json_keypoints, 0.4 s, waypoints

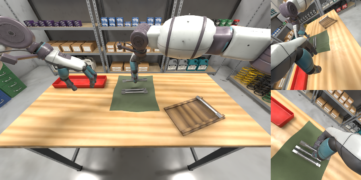R 754 5 77, -35 -1 -94, 93 10 -35, 10, tips 21 40 153, 29 71 155, 6 71 154. L 616 254 139, 0 -1 -100, -35 94 -1, 56, tips 21 -20 153, 30 -96 155, 6 -96 155. Base. Head 0 42. Camera 263 1 430, 74 0 -67, 0 -100 0
{"right": {"points": [796.5, 6.2, 189.4, 740.4, 3.4, 82.4, 768.3, 6.4, 71.8], "thumb": [21.1, 40.2, 153.3], "index": [29.5, 70.5, 154.6], "middle": [6.4, 70.6, 154.1]}, "left": {"points": [615.1, 254.5, 258.8, 602.4, 289.4, 138.6, 628.8, 218.3, 139.1], "thumb": [21.3, -20.0, 153.3], "index": [29.7, -96.1, 154.7], "middle": [6.0, -96.3, 154.6]}, "base": [0.0, 0.0, 0.000], "head": [0.002, 0.736]}

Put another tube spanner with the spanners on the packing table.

{"right": {"points": [799.2, 8.1, 147.2, 747.5, 8.6, 38.5, 766.2, 8.9, 31.4], "thumb": [23.3, 57.8, 147.4], "index": [29.1, 58.8, 150.5], "middle": [6.6, 65.0, 151.6]}, "left": {"points": [614.9, 253.8, 259.1, 602.3, 288.6, 138.9, 628.7, 217.5, 139.4], "thumb": [21.5, -20.5, 153.1], "index": [29.6, -96.0, 154.2], "middle": [6.0, -95.8, 154.2]}, "base": [-0.1, -0.1, 0.000]}
